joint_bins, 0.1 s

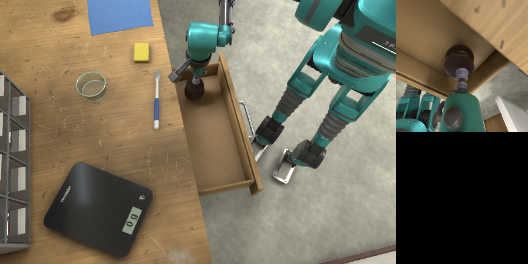R joints -17 55 24 140 57 -94 -155, 263 -378 81, 7 3 -100, 6 -100 -3, 0. Torso joints 426. Camera 676 -145 846, -33 -17 -93, -54 84 4

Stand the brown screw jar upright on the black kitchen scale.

153 139 109 121 145 128 146 0 129
